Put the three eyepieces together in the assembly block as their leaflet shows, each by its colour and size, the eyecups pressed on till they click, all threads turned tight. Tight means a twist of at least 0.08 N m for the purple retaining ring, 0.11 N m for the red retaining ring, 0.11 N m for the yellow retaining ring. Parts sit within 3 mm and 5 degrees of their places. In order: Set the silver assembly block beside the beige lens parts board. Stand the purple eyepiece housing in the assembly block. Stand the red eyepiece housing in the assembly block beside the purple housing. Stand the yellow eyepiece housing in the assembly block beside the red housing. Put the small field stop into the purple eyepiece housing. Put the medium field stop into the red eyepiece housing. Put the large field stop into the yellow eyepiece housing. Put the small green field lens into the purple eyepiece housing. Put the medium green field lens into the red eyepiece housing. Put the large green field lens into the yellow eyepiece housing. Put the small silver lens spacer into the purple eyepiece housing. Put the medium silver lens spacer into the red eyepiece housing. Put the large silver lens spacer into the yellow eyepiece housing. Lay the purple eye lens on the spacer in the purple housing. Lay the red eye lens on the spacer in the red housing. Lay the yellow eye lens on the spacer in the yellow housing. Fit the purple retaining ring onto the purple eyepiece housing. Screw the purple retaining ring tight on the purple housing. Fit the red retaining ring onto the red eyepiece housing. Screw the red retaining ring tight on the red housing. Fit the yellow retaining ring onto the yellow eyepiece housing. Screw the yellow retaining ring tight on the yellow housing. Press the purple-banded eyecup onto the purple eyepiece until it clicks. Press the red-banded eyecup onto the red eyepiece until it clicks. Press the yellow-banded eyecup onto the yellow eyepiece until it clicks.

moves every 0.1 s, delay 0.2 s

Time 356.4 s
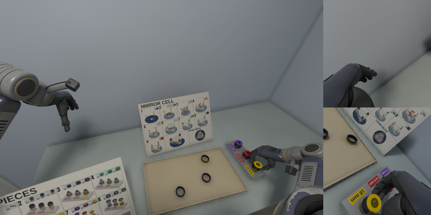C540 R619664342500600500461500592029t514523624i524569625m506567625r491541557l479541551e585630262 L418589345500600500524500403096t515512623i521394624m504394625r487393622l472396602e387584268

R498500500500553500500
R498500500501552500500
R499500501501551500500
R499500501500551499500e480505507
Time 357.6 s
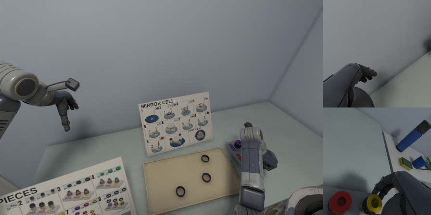C540 R619664341500600500592500462029t514524624i524569625m505567625r490542556l478542551e568632280 L418589345500600500524500403096t515512623i521394624m504394625r487393622l472396602e388584268

Rt506516497r500501500
hold
hold
R501500501t502508498i499496499m500496499
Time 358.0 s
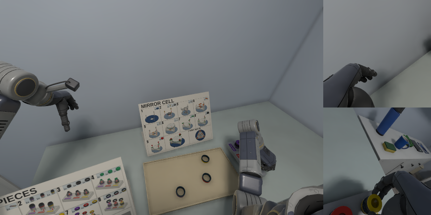C540 R619664341500600500584499446029t514524624i524569625m505568625r490542556l478542551e569630284 L418589345500600500524500403096t515512623i521394624m504394625r487393622l472396602e387584268

Rt499500500i500499500m500499500r500499500
Rt499498500i500501500m500501500
Rt499497500i500502500m500503500
Rt500497500i500504500m500504500
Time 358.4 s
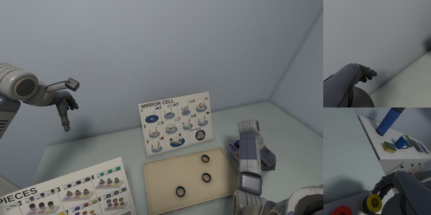C540 R619664341500600500584499446032t513522624i524570625m505569625r490542556l478542551e569630284 L418589345500600500524500403096t515512623i521394624m504394625r487393622l472396602e387584268

Rt500496500i500504500m500504500
Rt500498500i500502500
hold
Rm500502500r500500501l500500501
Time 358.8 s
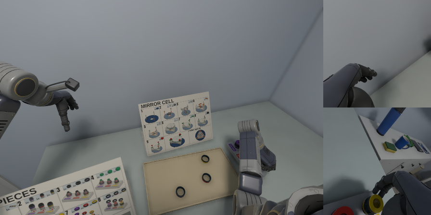C540 R619664342500600500584500446040t513519624i524574625m505573625r490542556l478542551e569630284 L418589345500600500524500403096t515512623i521394624m504394625r487393622l472396602e387584267

Rt501499500i500501500r500500503l501498503
R500498499m501502500r500499503l500499504
R500497499r500499507l501497504
R500497499500489500500t501500500r500499505l500499505
R500498499500468500500t501500500
